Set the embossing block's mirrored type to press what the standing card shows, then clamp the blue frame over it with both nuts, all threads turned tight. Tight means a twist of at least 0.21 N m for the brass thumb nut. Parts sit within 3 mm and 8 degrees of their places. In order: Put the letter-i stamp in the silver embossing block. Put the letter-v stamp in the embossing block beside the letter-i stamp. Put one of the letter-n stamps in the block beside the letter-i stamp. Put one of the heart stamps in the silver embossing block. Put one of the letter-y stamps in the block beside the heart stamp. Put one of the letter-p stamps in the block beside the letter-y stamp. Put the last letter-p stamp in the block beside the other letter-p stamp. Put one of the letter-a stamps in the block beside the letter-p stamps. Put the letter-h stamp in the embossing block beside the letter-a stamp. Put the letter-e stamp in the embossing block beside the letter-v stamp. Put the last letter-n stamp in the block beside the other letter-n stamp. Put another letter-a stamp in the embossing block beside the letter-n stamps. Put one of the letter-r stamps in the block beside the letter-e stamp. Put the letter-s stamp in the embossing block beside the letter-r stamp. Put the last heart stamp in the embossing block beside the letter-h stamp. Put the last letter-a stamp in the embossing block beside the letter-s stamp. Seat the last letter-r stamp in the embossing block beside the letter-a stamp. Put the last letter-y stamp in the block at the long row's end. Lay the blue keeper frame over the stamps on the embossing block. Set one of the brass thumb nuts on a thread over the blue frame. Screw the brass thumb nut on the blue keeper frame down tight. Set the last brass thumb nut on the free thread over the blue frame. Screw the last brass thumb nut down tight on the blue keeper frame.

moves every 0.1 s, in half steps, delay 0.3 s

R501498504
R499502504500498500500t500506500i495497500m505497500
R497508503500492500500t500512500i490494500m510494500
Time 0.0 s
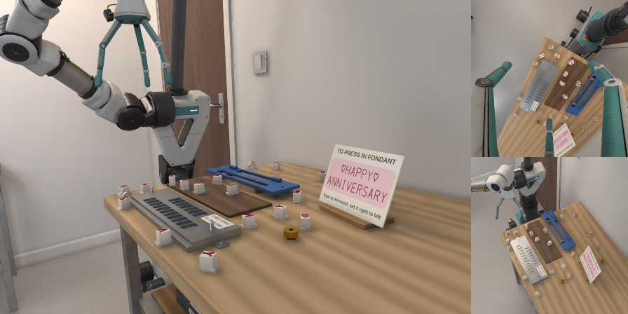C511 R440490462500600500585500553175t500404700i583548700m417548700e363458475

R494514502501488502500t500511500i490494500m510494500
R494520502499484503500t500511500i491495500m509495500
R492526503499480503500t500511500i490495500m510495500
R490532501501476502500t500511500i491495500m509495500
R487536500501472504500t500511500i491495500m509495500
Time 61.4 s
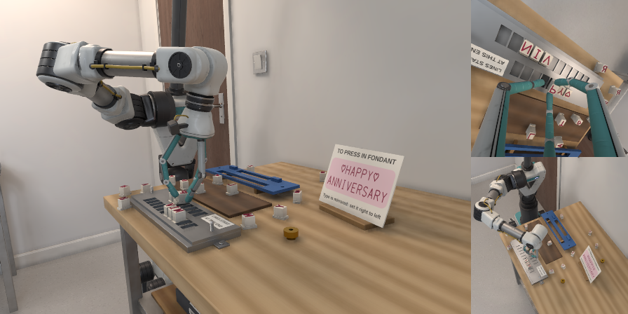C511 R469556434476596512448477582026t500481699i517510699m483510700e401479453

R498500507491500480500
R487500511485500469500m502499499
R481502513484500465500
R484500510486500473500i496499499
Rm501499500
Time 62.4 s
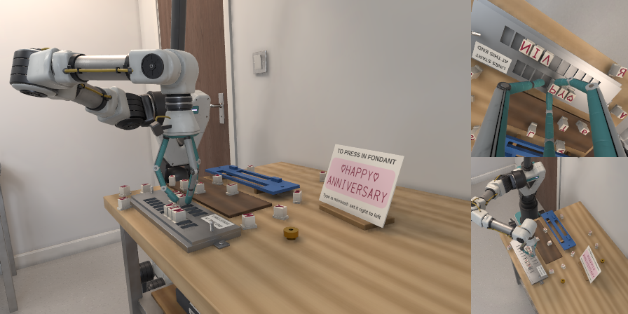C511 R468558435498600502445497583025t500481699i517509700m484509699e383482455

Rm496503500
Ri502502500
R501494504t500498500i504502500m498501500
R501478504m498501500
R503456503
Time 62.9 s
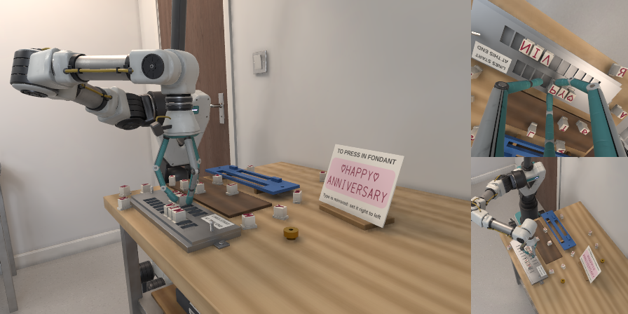C511 R468558435498600502445497584032t500476699i518512699m480512699e383482455

R510432505i501500500
R524416508e521468505
R555416519499502498500e550462504
R589428530501502496500e575462501
R618454539501504496500
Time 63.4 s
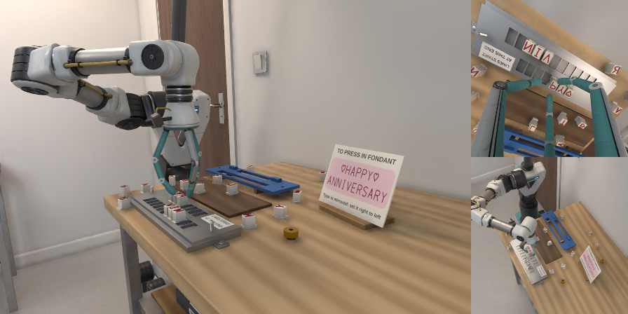C511 R469550435498600502445497584038t500474699i522513699m478513700e385478455

R634476542498504494500
R640492544498504494500
R640496544498504494500
R639498545500504494500e617498512
R639498545499504492500
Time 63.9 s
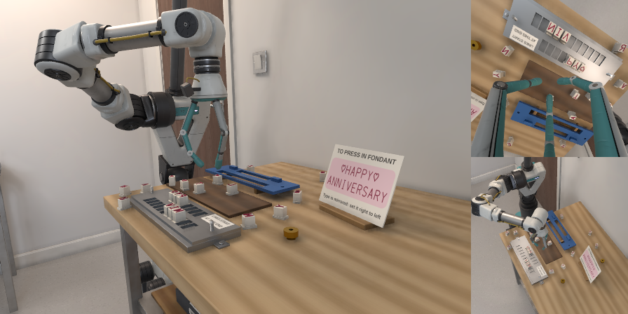C511 R492539442501600502447499585039t500474699i522513699m478513700e406471456

R639498545497504492500
R639500545497504492500
R640500544497504492500
R639498545
R639496545499504492500
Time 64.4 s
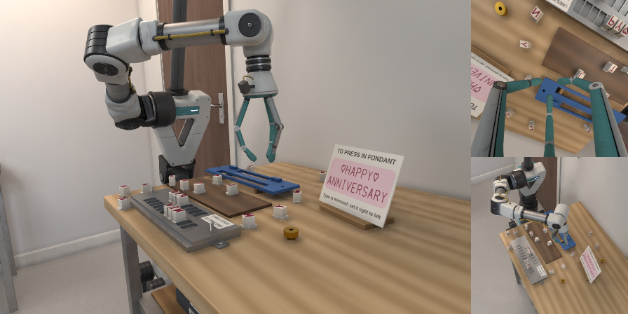C511 R520538451504600501449501586039t500474699i522513699m478513700e428470459

R639500545
R634508544499504492500
R625520543
R599542533498502494500
R565562522496502495500
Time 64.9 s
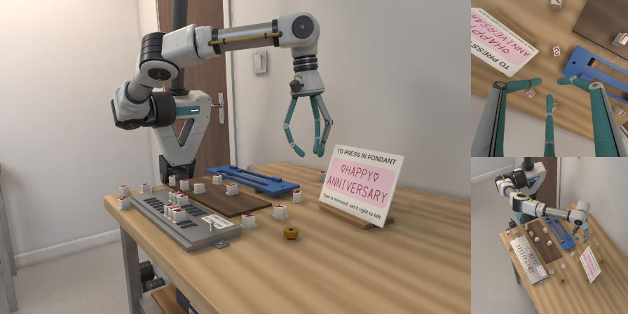C511 R552539460509600501452503588039t500474699i522513699m478513700e457475470

R533564510
R512554504
R501534504499500498500
R499520503
hold
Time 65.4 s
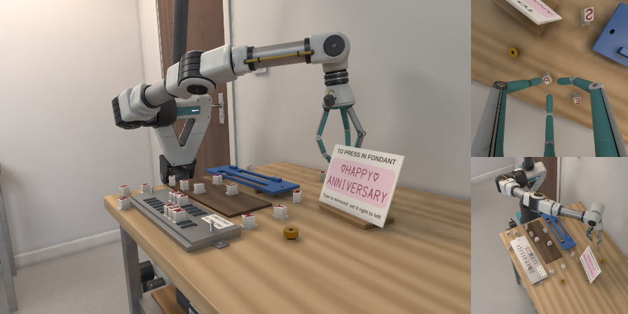C511 R573550466512599500454506588039t500474699i522513699m478513700e476486482

hold
hold
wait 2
R497498503
hold
R497498503
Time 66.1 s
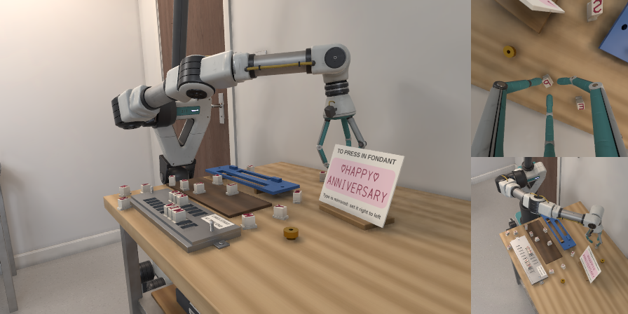C511 R573554466512599500454506588039t500474699i522513699m478513700e475487481

hold
hold
R499508503
R498520501
R500530500
R500532500
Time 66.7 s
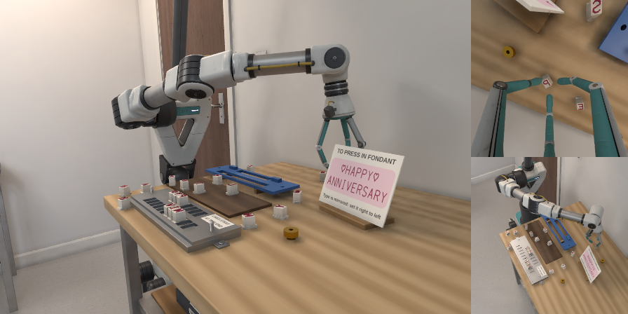C511 R573554466512599500454506588039t500474699i522513699m478513700e475487481

R499528503
R499520503
R499510503
hold
hold
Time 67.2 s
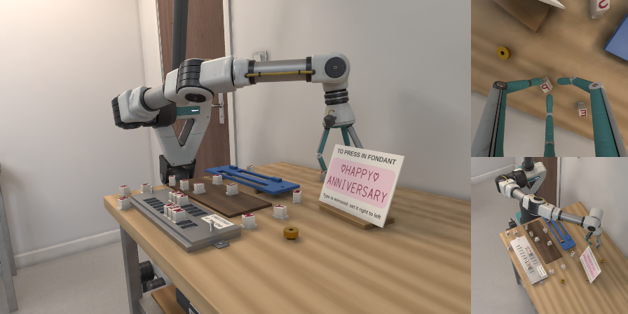C511 R572560466512599500454506588039t500474699i522513699m478513700e474490479

hold
Rt500505500i497497500m504497500
hold
Rt500505500i497498500m504497500
Rt500501500i499500500m502499500
Rt500508498i491495498m510495497
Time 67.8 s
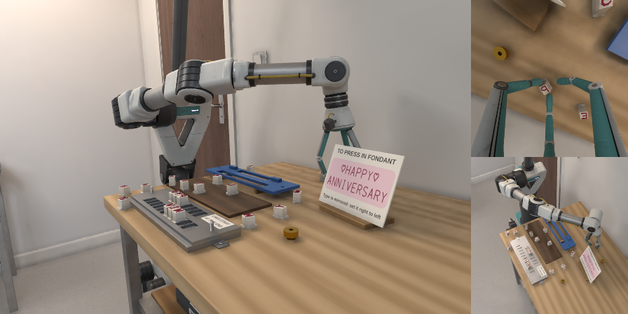C511 R573561466512599500454506588031t500478699i520511699m481511700e474490479

Rt500514495i483490494m518490493
Rt500517495i481489493m520487492
Rt500511497i493496497m511487495
R499490503t500506498i502502501m504487497
R499476503t500501500i509506504m498491500
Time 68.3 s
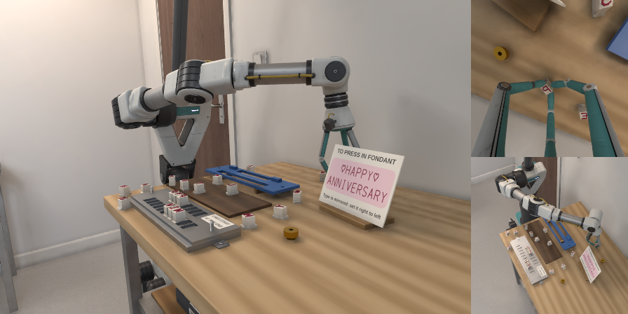C511 R573561466512599500454506588013t500484698i506503695m489512698e474490479

R496452501500498500500t500501500i509506504m498493500
R492430501500496500500i505503501
R472416493499482503500t500502499i502501500m501497499
R443412484500464506500m501498499
R411428470501444510500t500503499i499499500m504497498e448458467
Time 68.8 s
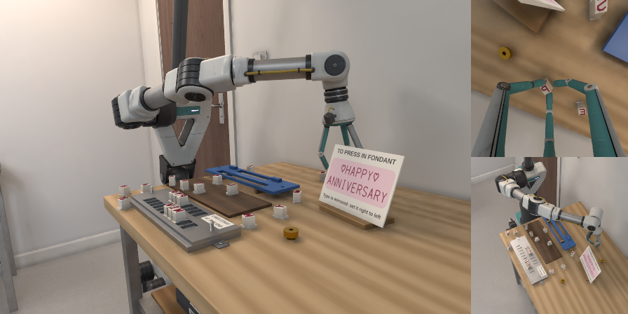C511 R572556466512599500453506588023t500481699i514508699m484509699e474489480

R386456459502428512500t500506499i496497499m507495498
R371480454503418514500t500508498i492495497m510492496
R365494452505414513500
R365498452508414512500i498499499m507492497
R365498452510412511500t500505499i503502501m504492498
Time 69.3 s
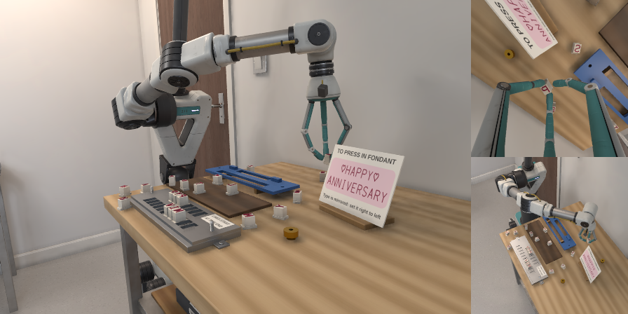C511 R555541460506600503424503565020t500482699i512507698m484510699e465479474

R365498452512412511500t500504499i504503502m503493499
R365498454514412510500t500503499i505503502m502494499
R365498452518414509500t500502500i504502502m502496500
R366500452520414508500i504502501m502497499
R366500452521414505500t500502500m502497499e423514474
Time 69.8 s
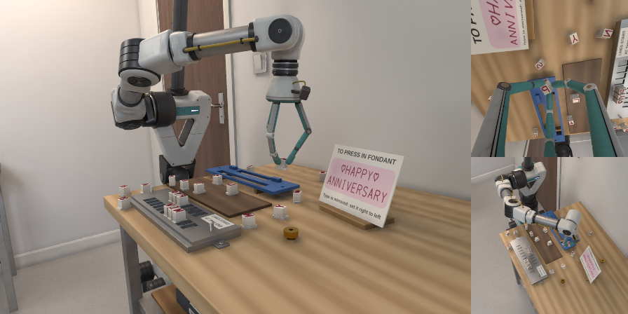C511 R524541448494599510400493503020t500482699i511506697m484510699e443478461

R367498453523414505500e423498485
R367500453524416502500t500501500m501498500e427482492
R372508456526418501500i501501501e432488494
R389528461524430502500e442506493
R416550472520446502500
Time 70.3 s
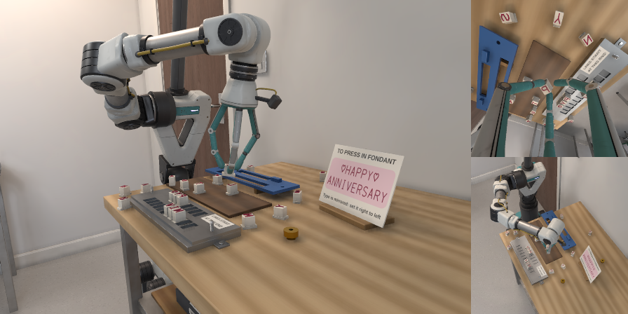C511 R490541436480596517424495435024t500481700i515509698m483510700e420478454

R448562484513466500500m501499499
R476560493
R493544498501494502500
R501524504i501500500
R501510504
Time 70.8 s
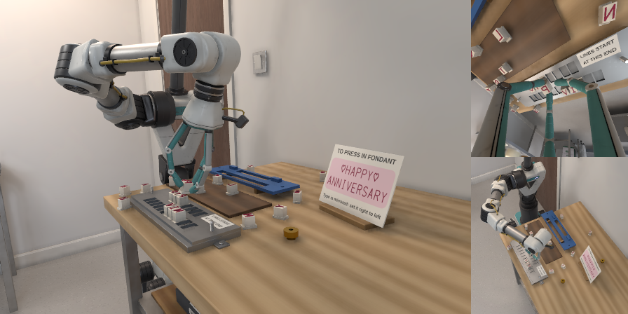C511 R472551430473594521453506412026t500481700i516510699m483510700e410481452

R501502504
hold
hold
hold
hold
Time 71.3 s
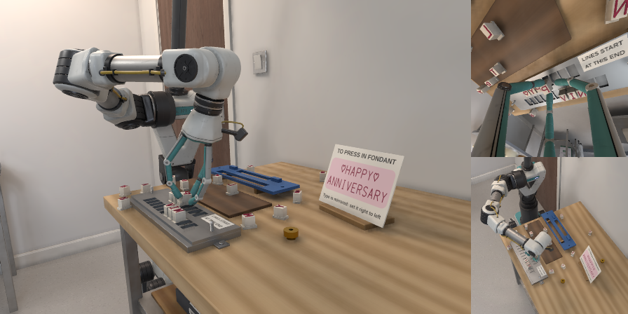C511 R471555430471594520455505411026t500481700i517510699m483510699e410484451

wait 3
R501496502
hold
hold
R501500502503500497500
R502504499505500496500
R500508500505500496500
R503508501
R506504504
R510502503499500498500
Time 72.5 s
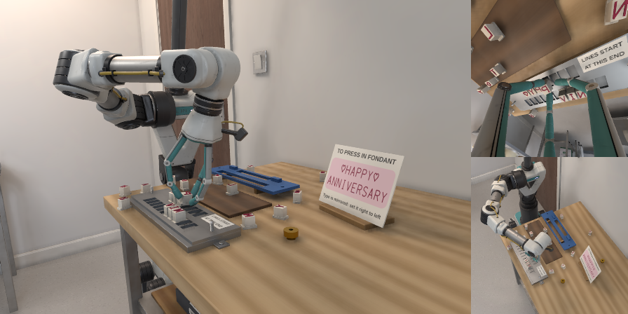C511 R472556429473594522455508411026t500481700i517510699m483510699e410485451

R506500504495500491500
R498498507491500480500
R487498511485500469500
R481500511484500465500
R484500510488500472500
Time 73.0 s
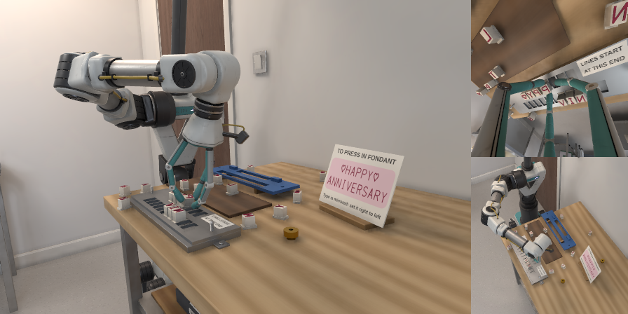C511 R473558429476595521455509411026t500481700i517510699m482510699e406485451

hold
hold
hold
hold
Rm501499500
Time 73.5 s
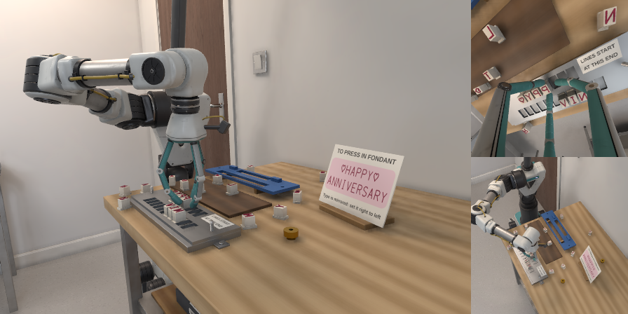C511 R471558430495599513457510410026t500481700i517510699m482510699e391486452

hold
Rt500499500m499500500
Rt500498500i501501500m499501500
Rt500497500i502501500m498501500
Rt500497500i503502500m497501500
Rt500497500m498501500
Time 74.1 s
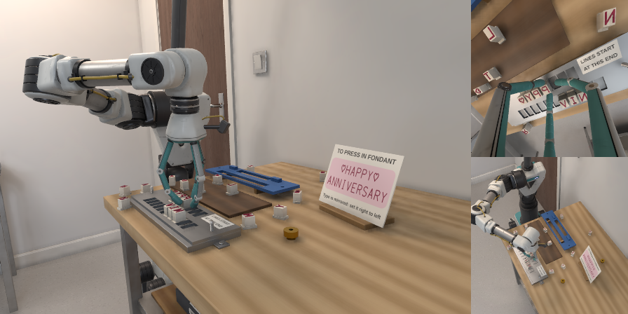C511 R472558430495599513457510410027t500481700i517510699m482511700e391486452

hold
R501494504t500498500i502501500m499501500
R500478506498502501500t500497500i502501500m498501500
R503458514498508501500t500498500
R508446540495526504500e497470510
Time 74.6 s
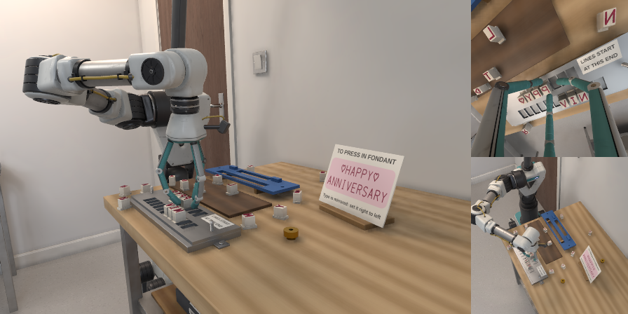C511 R472558430495599513457510410035t500476700i521512700m479512700e391486452

R514448569493546505500e493466511
R521462601491570505500e492460513
R524480623489584506500
R526490635489594504500
R526494641489596504500
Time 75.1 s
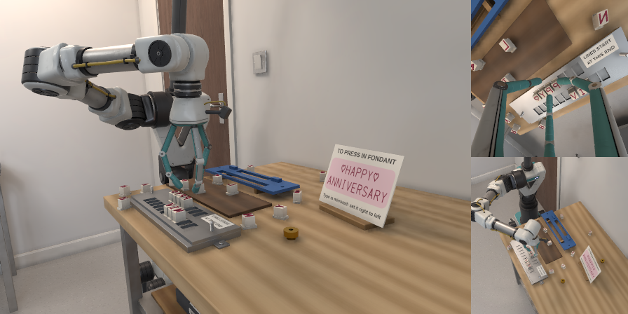C511 R474549440496599510436505424039t500474700i522513700m477513700e390480454

R528498639490598501500e515460514
R526498635492596501500e526450519
R522500624493588498500
R521504607495576498500
R515510579497558499500
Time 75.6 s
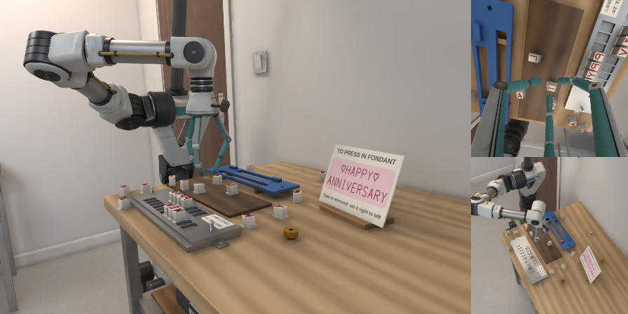C511 R480548470498600503401499486039t500474700i522513700m477513700e393469458

R509514556497540499500
R505514532500522500500
R503510514500510500500
hold
R501500502
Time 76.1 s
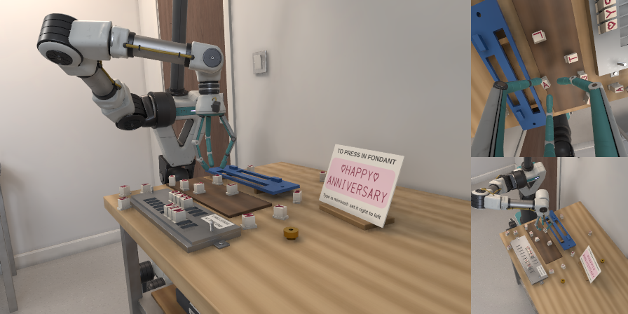C511 R482550486500600500403500526039t500474700i522513700m477513700e398463460

hold
hold
R501508502
R502520499
R502530499
R503532501
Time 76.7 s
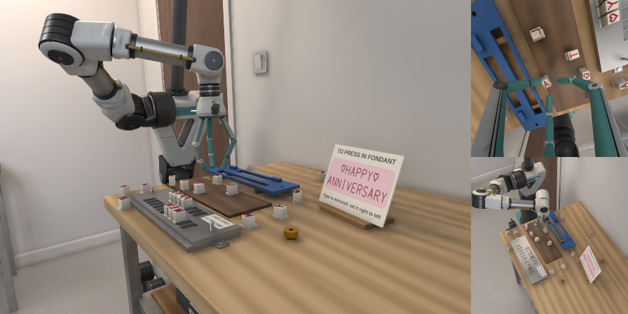C511 R483552487500600500404500529039t500474700i522513700m477513700e399463460

R501526502
R501520504
hold
R501504502
hold
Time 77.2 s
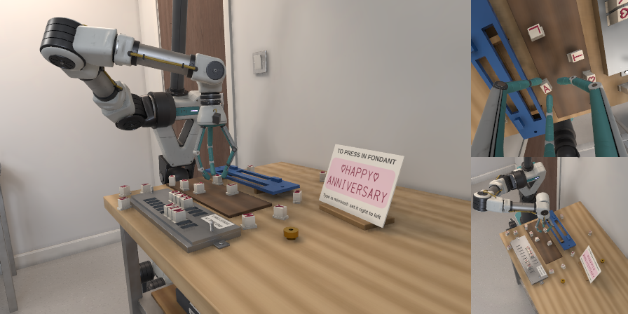C511 R483558486500600500404500529039t500474700i522513700m477513700e401465459

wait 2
Rt500504500i497498500m503498500
Rt500506500i496497500m505497500
Rt500506500i496497500m505497500
Rt500504499i495497499m505497499
R501496502t500512496i486492495m514492495
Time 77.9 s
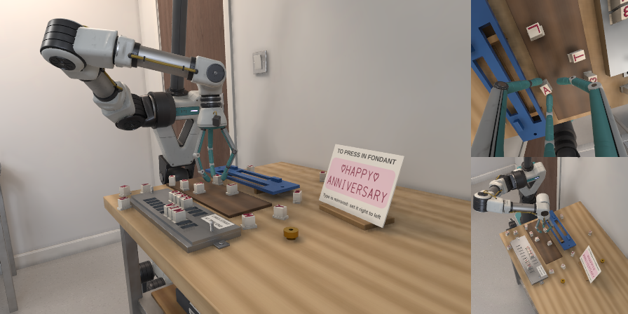C511 R483559486500600500404500529032t500478700i520511700m480511700e401466458

R501482502t500501500i499500500m501499500e491492503
R499464498500498500500t500498501i504503502
R497444486501488502500
R496434465503474503500m499498500
R494444428505452507500
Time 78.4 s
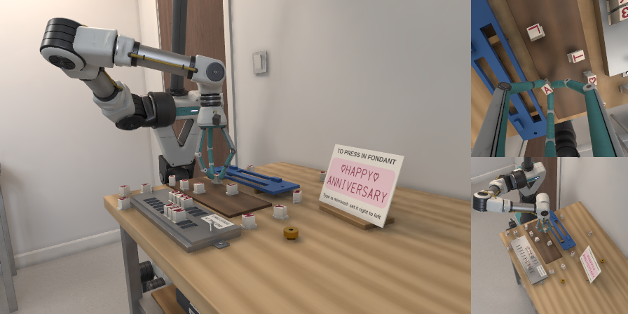C511 R483557486500600500404500529022t500482699i512507698m484511699e401465459

R490460398508432510500e484532484
R486480376510418511500e493538481
R485492366512412511500t500501500
R484498364514408510500m501499500
R484500364515408507500m501499499
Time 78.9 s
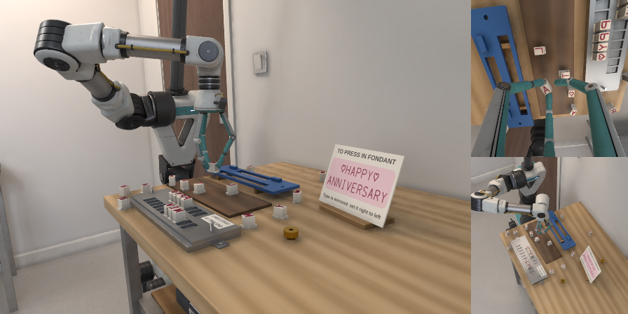C511 R481546472495600503400495497026t500480700i516509700m482509700e397466458

R485500366515410507500t500501499m502499499
R485502372517412507500t500502499e542528487
R488514388517422505500
R491528408514436504500
R494538441509458501500
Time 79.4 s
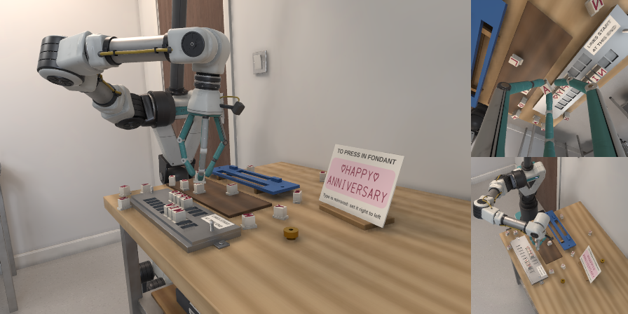C511 R477546441484598509426494433026t500480700i516509700m483510699e400476454

R496540472503476501500
R499530492
R501518502
R501506504500500500500
Rm502498500
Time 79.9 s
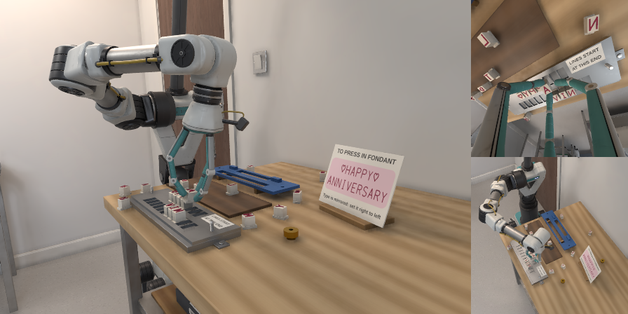C511 R475554425478597511456500410026t500481699i516509700m483510699e408482452

hold
hold
hold
R497500503499502498500t500502500
R495504504m502498499
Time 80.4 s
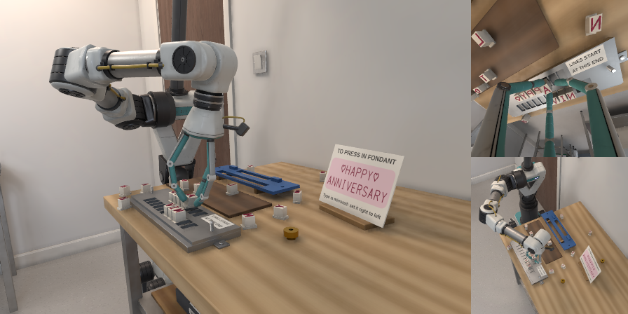C511 R475555425478597511456500410025t500481699i516509700m483510700e408483451

R497506503499502498500
R501506504
R505504502
R508502504497500499500
R504500505494500489500
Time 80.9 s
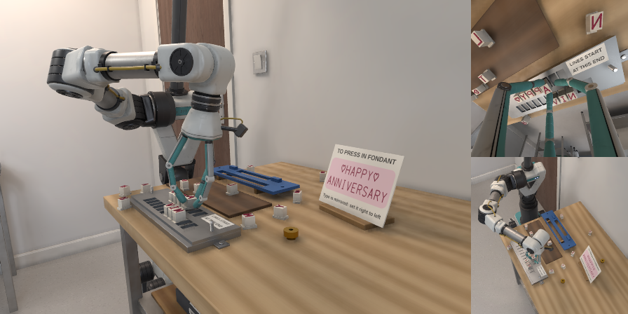C511 R475556425479597511455501411025t500481700i516509700m484510700e406483451

R496500508489500481500
R486500509485500469500m502498499
R482502510484500465500
R486500509488500472500
Rm502497499
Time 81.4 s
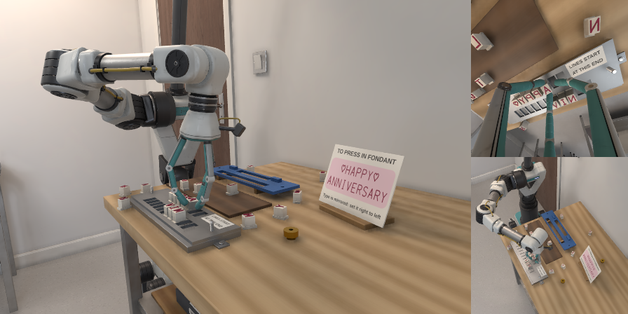C511 R475558425487599507455500411025t500481700i516509700m483510700e402483451

R499498504t500501499
hold
hold
hold
hold
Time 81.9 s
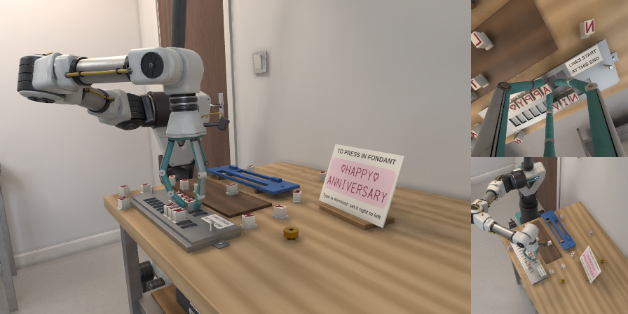C511 R474558426502600500455501411025t500481699i516509700m483510699e388485452

Rt500496500i505502500m497500499
Rt500495500
Rt500495500i503502500m496501500
Rt500499500m498502501
R501488504t500498500i502501500m497503501
R502468506i502501500e503486503
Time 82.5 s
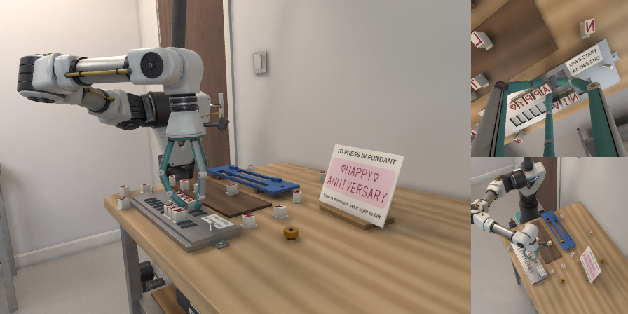C511 R474558426501600500455501411033t500476699i520511700m481510698e388485452

R509450518498504501500
R516438539500508500500
R529442570500512500500
R540460601500518500500
R549478623501522502500e531474504
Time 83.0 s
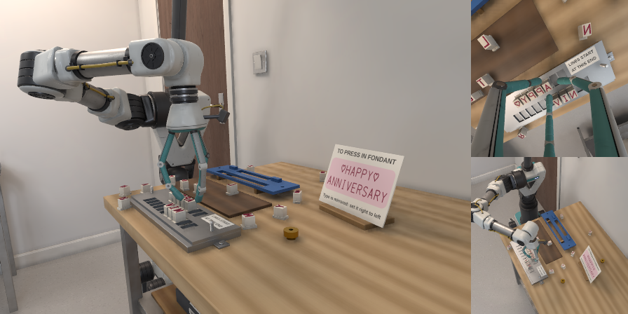C511 R475553427501600500454501411039t500474699i522513700m478513699e388483453

R553490634501524502500e540470505
R555494638501524502500
R553498638500526500500
R555498638502526499500
R555498638502526499500e567470510
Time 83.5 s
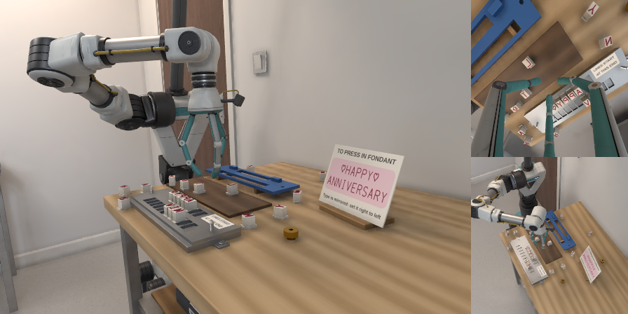C511 R484546451501600500441500419039t500474699i522513700m478513699e394476455

R555498638502526499500
R553498640502526499500
R553498640502526499500
R555498638503526501500e594466533
R554498636500524500500e599466541
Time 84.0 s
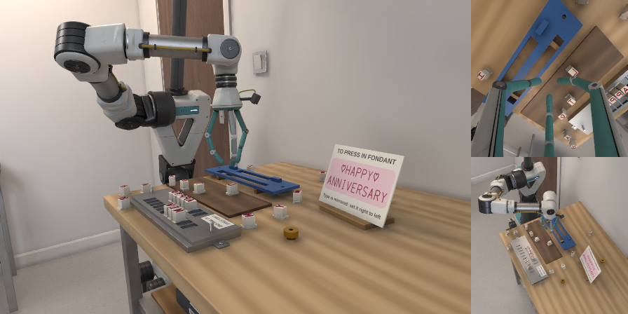C511 R497546485501600499425500434039t500474699i522513700m478513699e413466458

R553500634500524500500e594466545
R548506623502522499500e589474547
R542512608502520499500
R531522582502516499500
R520532550
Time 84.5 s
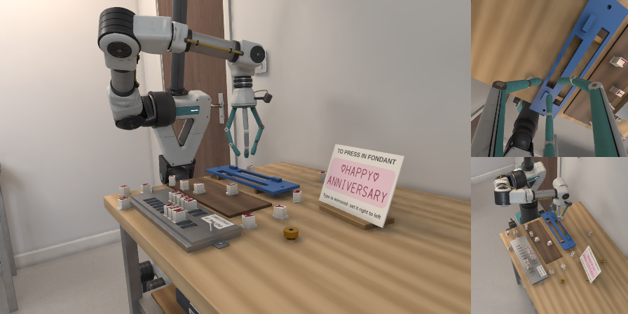C511 R509547514500600499414500449039t500474699i522513700m478513699e435458468

R509534525
R503524509
hold
hold
R501500502
